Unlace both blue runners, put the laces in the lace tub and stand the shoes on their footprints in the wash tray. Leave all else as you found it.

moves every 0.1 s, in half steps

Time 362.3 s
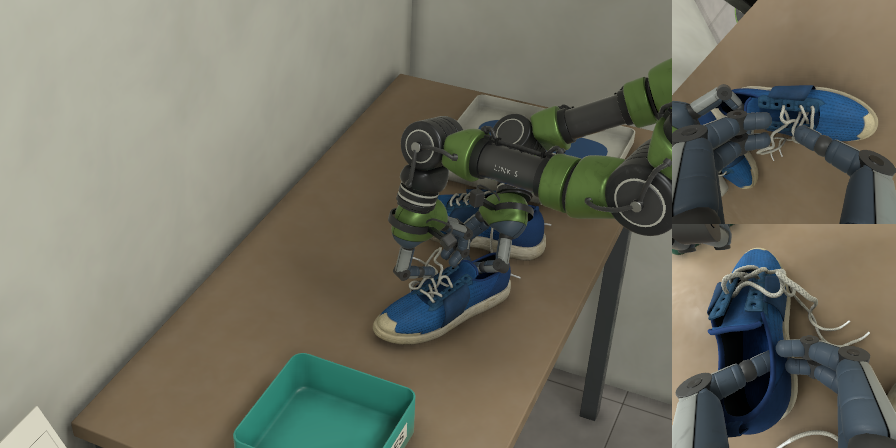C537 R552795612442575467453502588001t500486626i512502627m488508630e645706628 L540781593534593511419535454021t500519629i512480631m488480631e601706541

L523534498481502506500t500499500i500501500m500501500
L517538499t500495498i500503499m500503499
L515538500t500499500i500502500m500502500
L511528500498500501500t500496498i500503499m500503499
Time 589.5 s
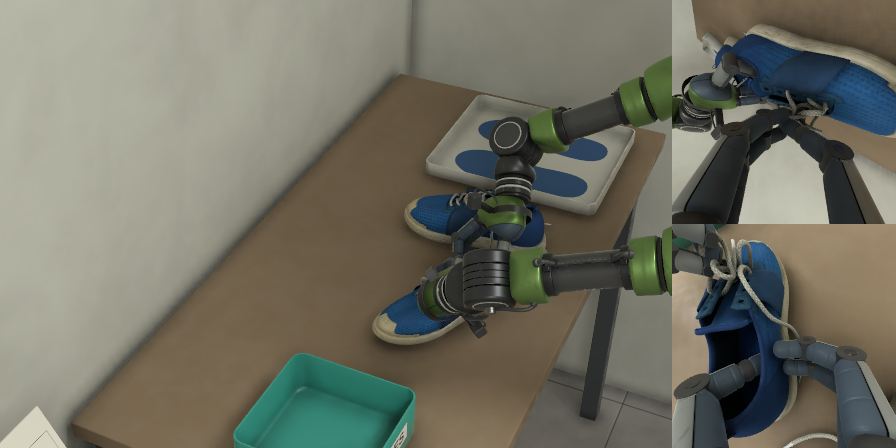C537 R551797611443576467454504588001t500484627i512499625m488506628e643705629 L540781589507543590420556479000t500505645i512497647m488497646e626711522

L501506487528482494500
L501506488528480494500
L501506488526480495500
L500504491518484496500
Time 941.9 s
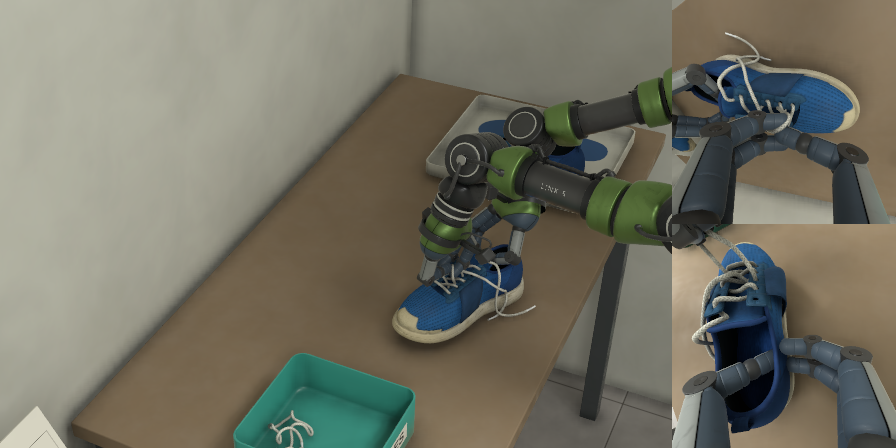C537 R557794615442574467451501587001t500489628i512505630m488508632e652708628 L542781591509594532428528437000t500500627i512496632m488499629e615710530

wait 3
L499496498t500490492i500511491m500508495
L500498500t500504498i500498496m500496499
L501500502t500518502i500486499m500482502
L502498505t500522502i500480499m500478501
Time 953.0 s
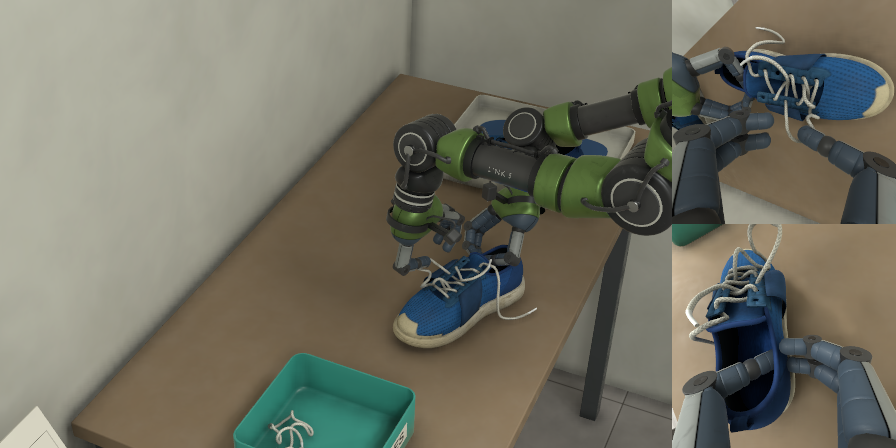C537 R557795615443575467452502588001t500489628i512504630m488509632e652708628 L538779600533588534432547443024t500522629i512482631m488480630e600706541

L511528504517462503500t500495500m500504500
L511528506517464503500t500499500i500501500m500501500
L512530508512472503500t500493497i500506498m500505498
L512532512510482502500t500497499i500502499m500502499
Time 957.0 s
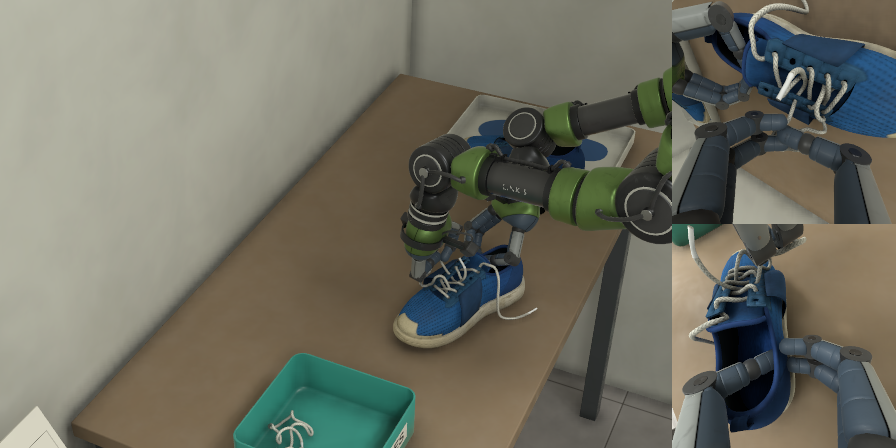C537 R557795615443575467452502588001t500489628i512504630m488509632e651708628 L539784605522585549444552435000t500502627i512494630m488499629e603708538

L478442514
L475436518
L473432519
L471428519
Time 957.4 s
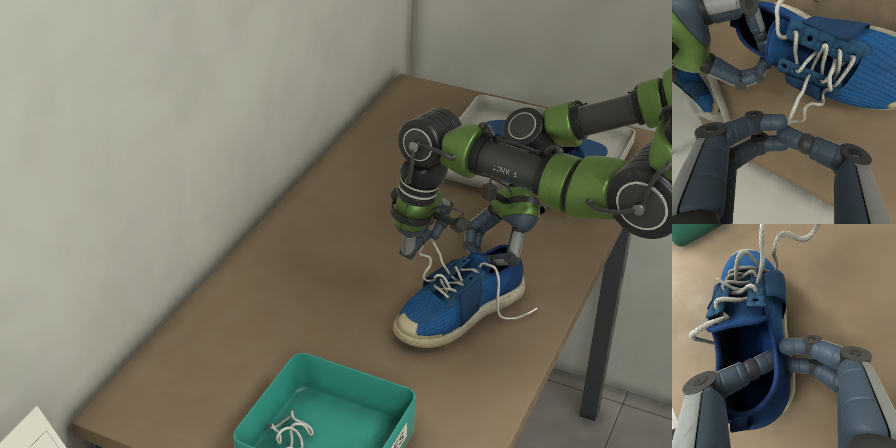C537 R557795615443575467452502588001t500489628i512504630m488509632e651708628 L535774608522585549444552435000t500502627i512494630m488499629e601707540

L471428519
L472426521
L474428520
L477438517
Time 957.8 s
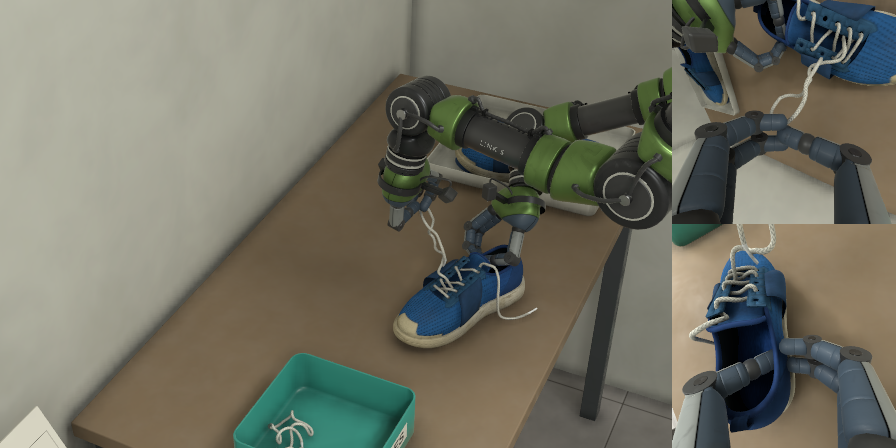C537 R557795615443575467452502588001t500489628i512504630m488509632e652708628 L530762611522585549444552435000t500502627i512494630m488499629e597705543

L485460511
hold
hold
hold
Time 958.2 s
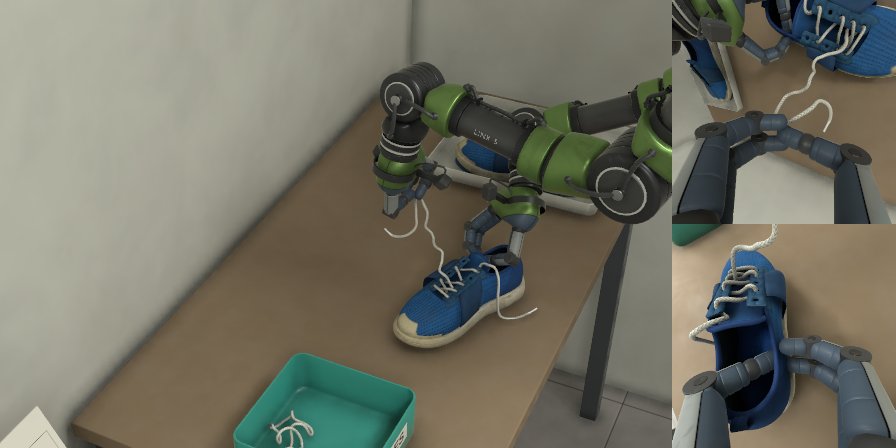C537 R557795615443575467452502588001t500489628i512504630m488509632e652708628 L529759612522585549444552435000t500502627i512494630m488499629e595704544

hold
hold
hold
hold
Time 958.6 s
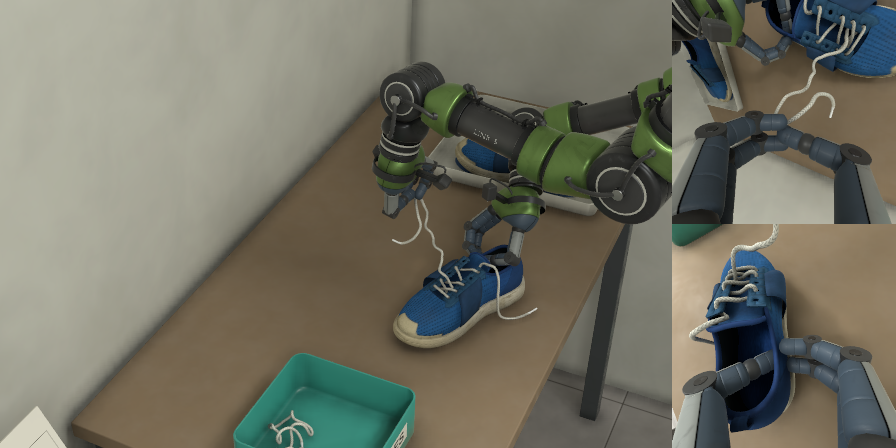C537 R557795615443575467452502588001t500489628i512504630m488509632e652708628 L529759612522585549444552435000t500502627i512494630m488499629e595704544

hold
hold
hold
hold
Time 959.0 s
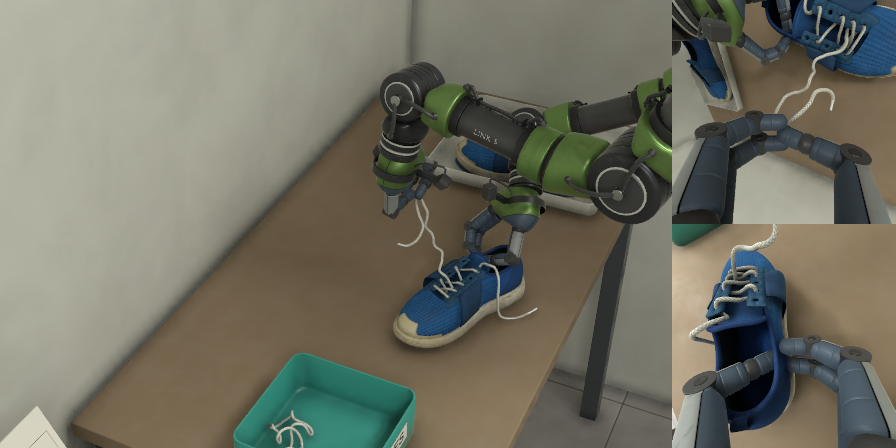C537 R557795615443575467452502588001t500489628i512504630m488509632e652708628 L529759612522585549444552435000t500502627i512494630m488499629e595704544

hold
hold
hold
hold
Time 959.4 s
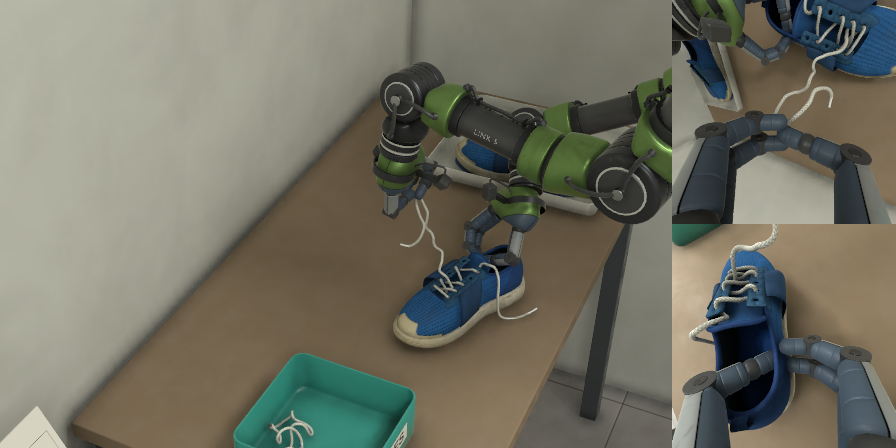C537 R557795615443575467452502588001t500489628i512504630m488509632e652708628 L529759612522585549444552435000t500502627i512494630m488499629e595704544

hold
hold
hold
hold
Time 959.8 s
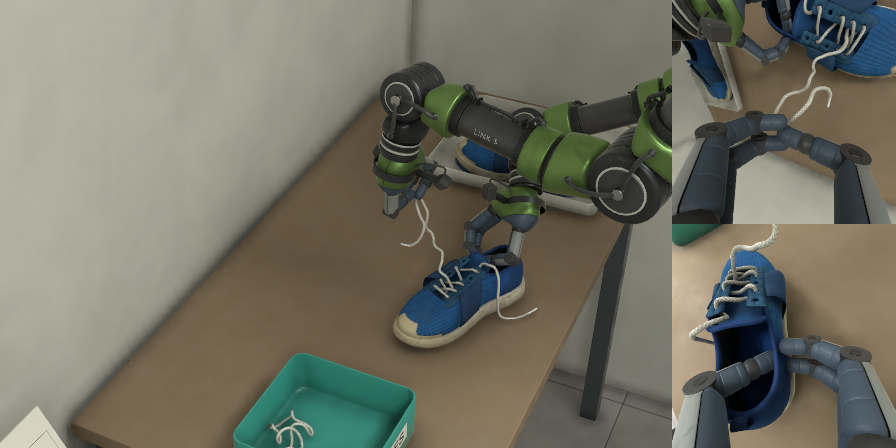C537 R557795615443575467452502588001t500489628i512504630m488509632e652708628 L529759612522585549444552435000t500502627i512494630m488499629e595704544

L489528518497498503500
L477556537497498508500
L470580551496498511500
L470590555497496512500
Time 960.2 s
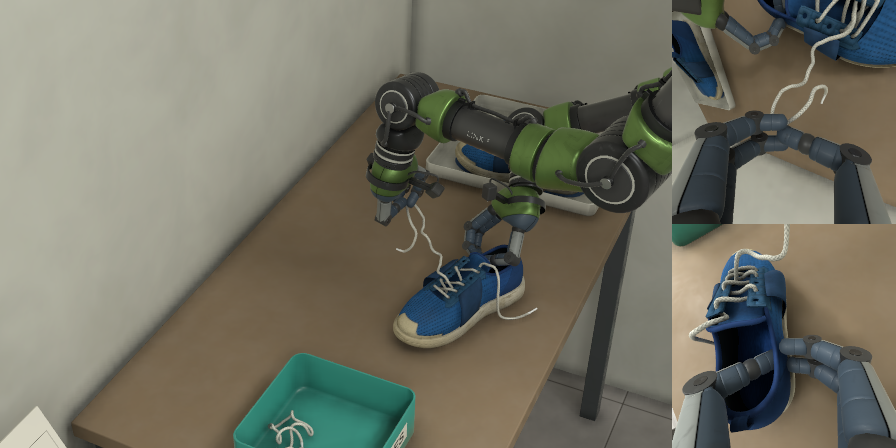C537 R557795615443575467452502588001t500489628i512504630m488509632e651708628 L526765617519586548443549434000t500502627i512494630m488499629e592702548

L476596550495496513500
L483600545496496515500
L492606536496496515500
L501604530496496515500
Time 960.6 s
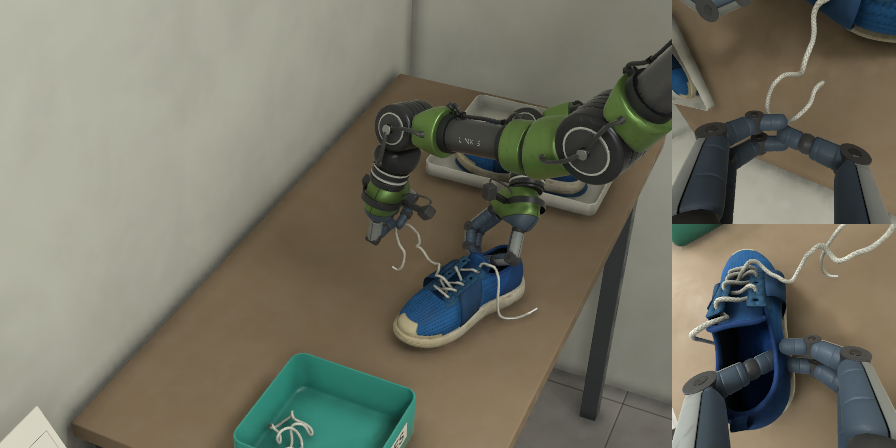C537 R557795615443575468452502588001t500489628i512504630m488509632e652708628 L522784625511588546441543431000t500502627i512494630m488499629e587697556

L505576520
hold
hold
hold
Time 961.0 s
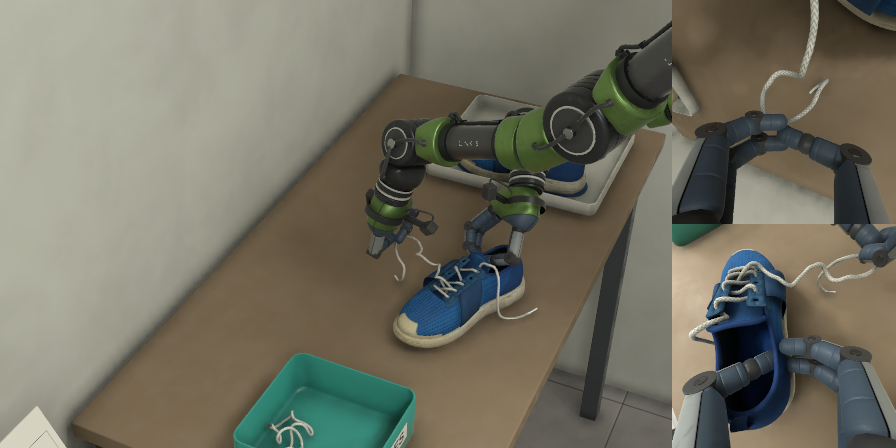C537 R557795615443575468452502588001t500489628i512504630m488509632e652708628 L522791627508589545441540430000t500502627i512494630m488499629e583693562

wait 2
Lt500490492i500510494m500507495
Lt500503498i500499498m500495499
Lt500516501i500485500m500486501
Lt500520502i500486500m500481501
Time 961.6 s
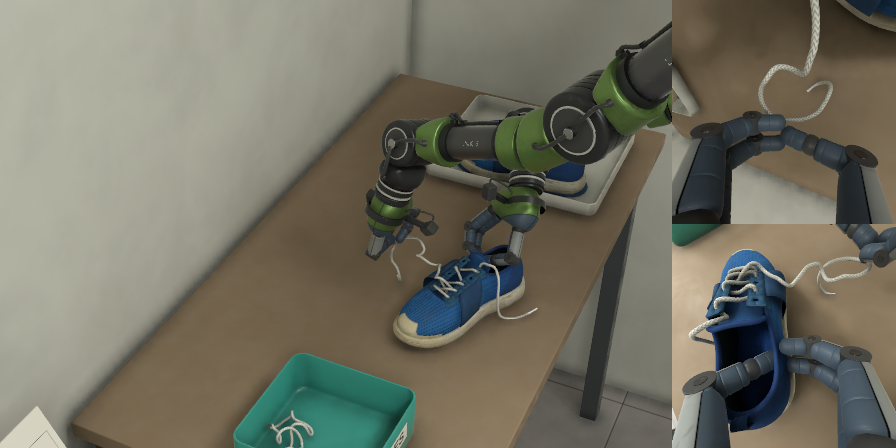C537 R557795615443575467452502588001t500489628i512504630m488509632e652708628 L522791627507589545441540430000t500505626i512493629m488495628e583693562

Lt500519503i500481502
Lt500513502i500489501m500486501
Lm500492501
hold
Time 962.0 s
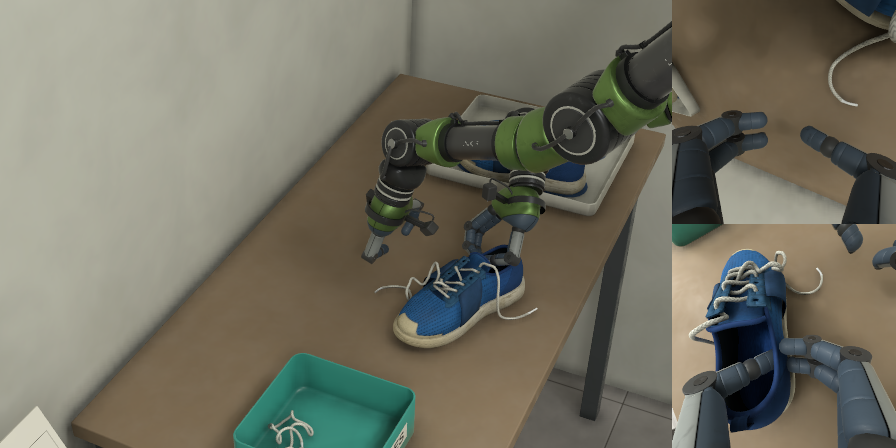C537 R557795615443575467452502588001t500489628i512504630m488509632e652708628 L522791627507589545441540430033t500525629i512475631m488476630e583693562

hold
hold
L504498498
L505498498
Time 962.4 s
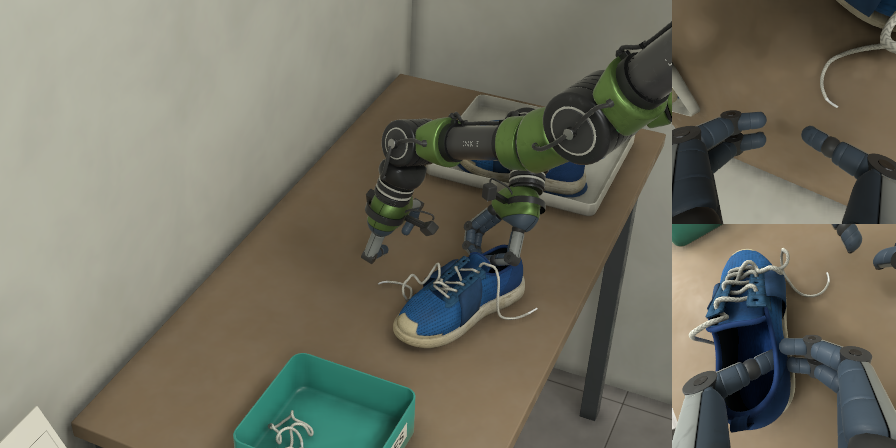C537 R557795615443575467452502588001t500489628i512504630m488509632e652708628 L522791627507589545441540430034t500526630i512475631m488475631e583693562

L508490499
L510474498
L515456489499502498500
L525440473496508495500
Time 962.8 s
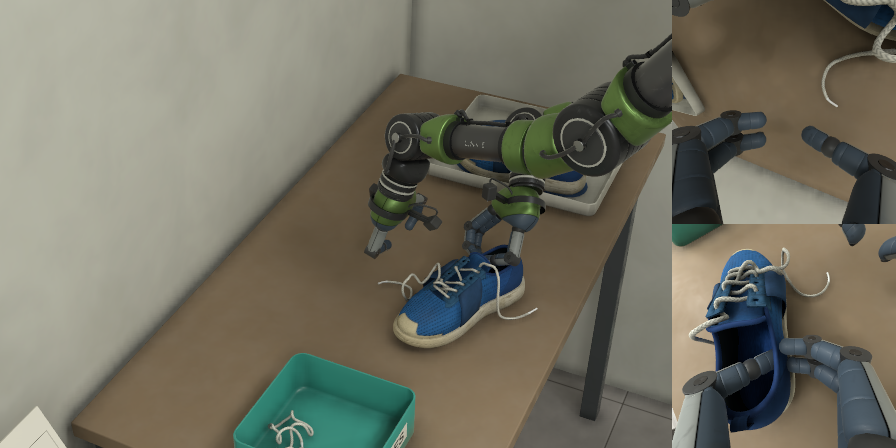C537 R557795615443575467452502588001t500489628i512504630m488509632e652708628 L524787626508589544440540430034t500526630i512475631m488475631e586696559

L537432455493518490500
L553430437491526484500
L565440425489534481500
L576456415488538479500
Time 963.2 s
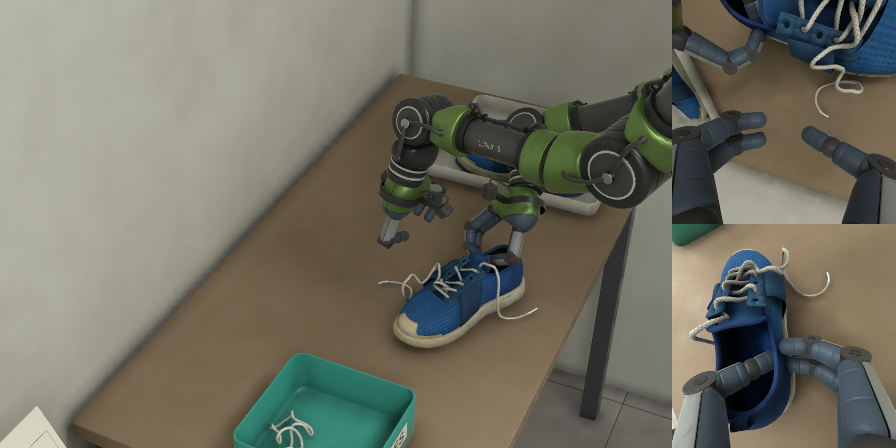C537 R557795615443575467452502588001t500489628i512504630m488509632e652708628 L532777616520590538434541437034t500526630i512475631m488475631e594702550

L582470410487538477500
L584482405487538475500
L571488420488532479500
L547494448
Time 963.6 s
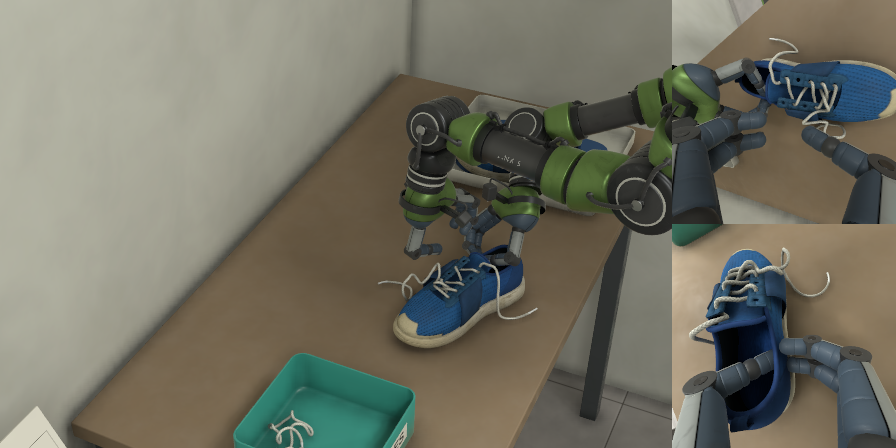C537 R557795615443575467452502588001t500489628i512504630m488509632e652708628 L544774603536589527429545447034t500526630i512475631m488475631e602707542

hold
hold
L504500498
hold
L504502498499502498500t500496500i500504500m500504500
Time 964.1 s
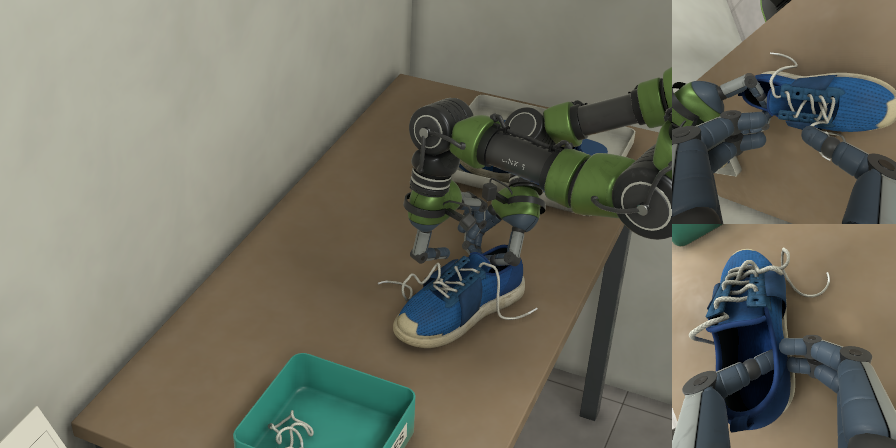C537 R557795615443575467452502588001t500489628i512504630m488509632e652708628 L547774600540589524428546449034t500526630i512475631m488475631e603707540

L508514499490508493500t500488500i500512500m500512500
L514530498479514488500t500495498i500503499m500503499
L520542495471516485500t500498500i500502500m500502500
L523546496470518483500t500496500i500505500m500505500
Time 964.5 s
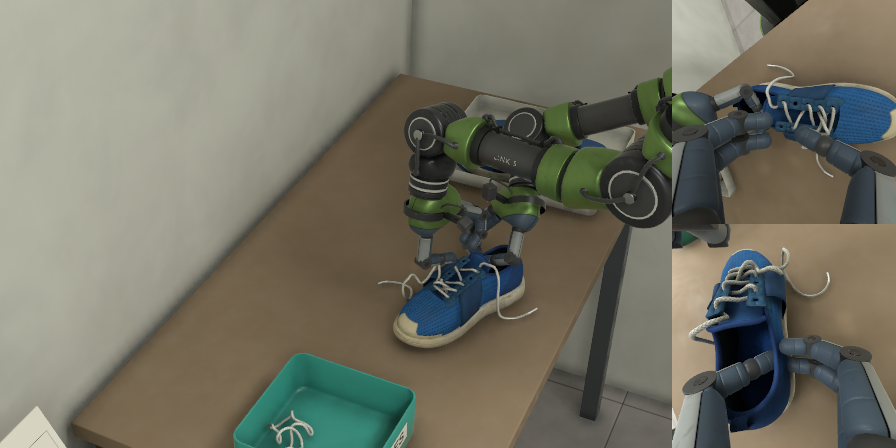C537 R557795615443575467452502588001t500489628i512504630m488509632e651708628 L549778599547588512427546449022t500520629i512480630m488481630e600706544

L524544496476514487500t500493497i500506498m500506498
L525540497482510490500t500498500i500503500m500503500
L525538497t500497499i500502499m500502499
L523534498t500493497i500506498m500506498
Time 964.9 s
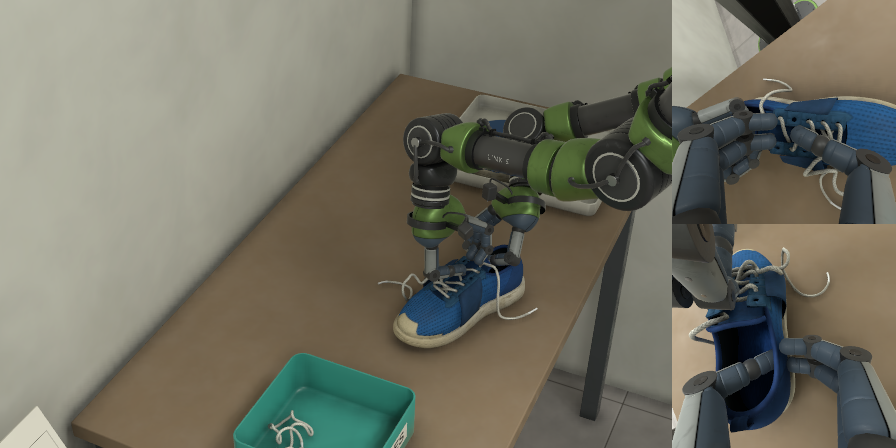C537 R557795615443575467452502588001t500489628i512504630m488509632e652708628 L553785599552586501427545449012t500515628i512485630m488486630e596703550

L517526499t500499500i500501500m500501500
Lt500494497i500505498m500505498
Lt500503503i500499502m500498502
Lt500504505
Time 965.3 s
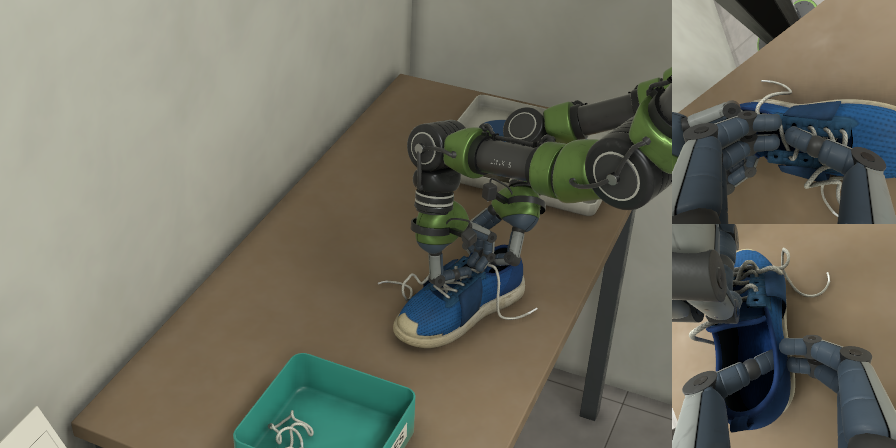C537 R557795615443575467452502588001t500489628i512504630m488509632e652708628 L554787598552586501427545449004t500510626i512489629m488489629e596703550

Lt500506506m500498502
Lt500507506
Lt500499503i500505500m500505500
Lt500498503
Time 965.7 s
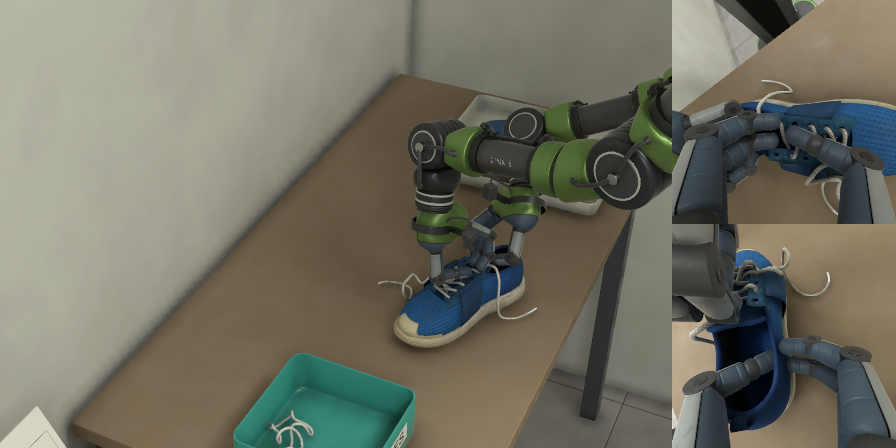C537 R557795615443575467452501588001t500489628i512504630m488509632e651708628 L554787599551586501427544449004t500510628i512489631m488489631e596703550

Lt500498502i500505500m500505500
Lt500503502i500505500m500505500
Li500505500m500505500
Li500505500m500505500
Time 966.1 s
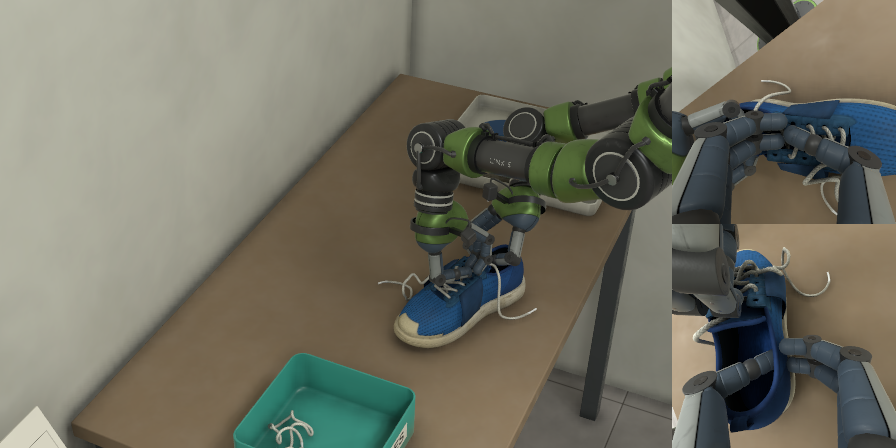C537 R557795615443575467452502588001t500489628i512504630m488509632e652708628 L553787598552586501427545449000t500508627i512494631m488494631e596703550

Lt500503502i500505500m500505500
Lt500501501i500501499m500501499
L505504498t500498500i500502498m500502498
L505502498
L504500498
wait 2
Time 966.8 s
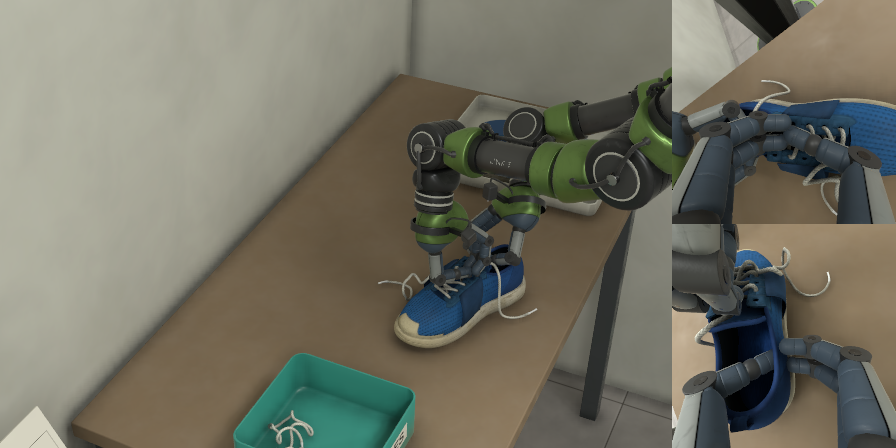C537 R557795615443575467452502588001t500489628i512504630m488509632e652708628 L554787598552586501427545449000t500507627i512498629m488498630e596703550

hold
Lt500498500m500502499
Lt500497499i500502499
hold
L504500498t500496499i500503499m500503499
L499498498t500497499i500503498m500503498
L497496499t500496498i500504498m500504498
L495494498t500496498
L493492499t500495497i500505497m500505497
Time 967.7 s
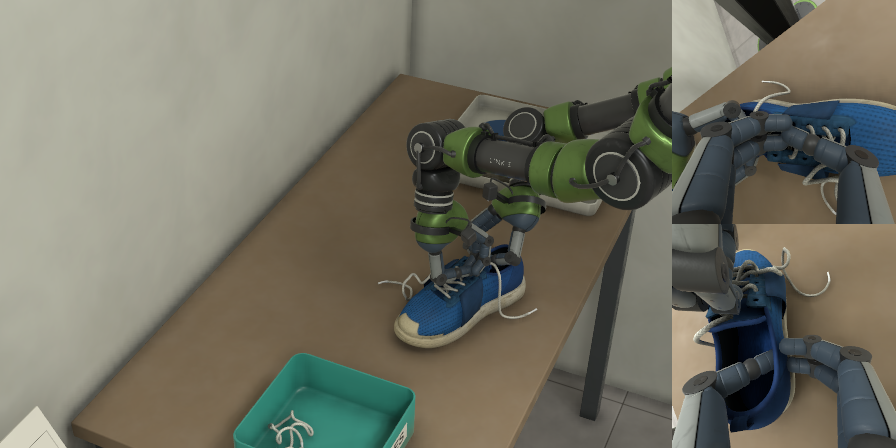C537 R557795615443575467452502588001t500489628i512504630m488509632e652708628 L554787598552585501427545449000t500506627i512499629m488498630e596703550

L491492500t500495497
L488490503t500494497i500505497m500506497
L486490504i500505497
L484490507t500494496i500506497m500507496
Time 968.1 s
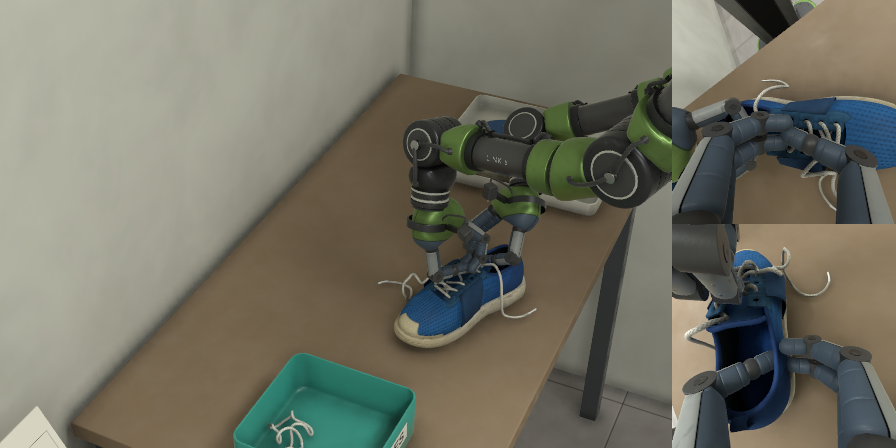C537 R557795615443575467452502588001t500489628i512504630m488509632e652708628 L552785599552585501427545449000t500506627i512499629m488498630e595702550

L481490511t500493496
L476488515t500492495i500507496m500508495
L478490514
Lm500509495
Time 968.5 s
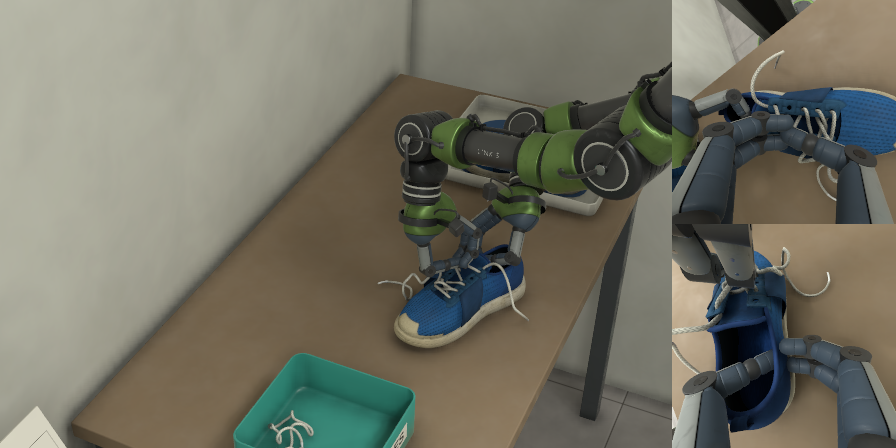C537 R557795615443575467452502588001t500489628i512504630m488509632e651708628 L549784601552585501427545449000t500505627i512500629m488498630e592700553

Lt500491494i500508495m500509494
Lt500491494m500510494
Lt500491494i500509495
Lt500490493m500509494
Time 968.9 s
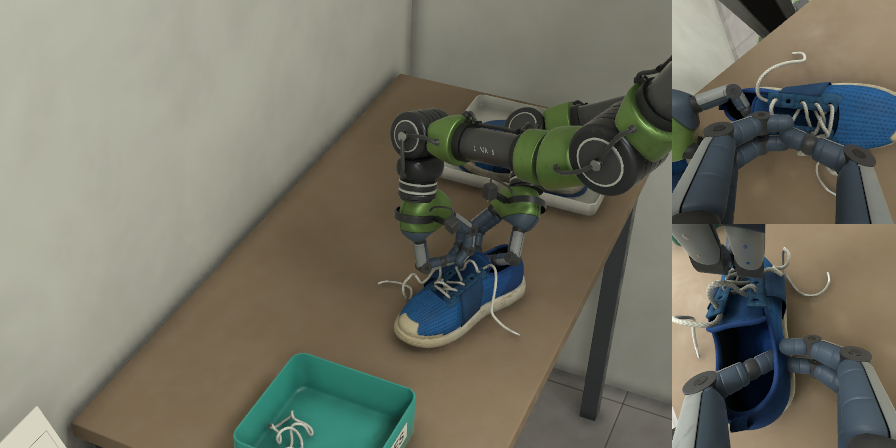C537 R557795615443575467452502588001t500489628i512504630m488509632e652708628 L547783601552586501427545449000t500504626i512500629m488500629e591700554

Lt500497500i500501499m500500499
Lt500498500i500499499m500499499
hold
Lt500496498i500502498m500503498
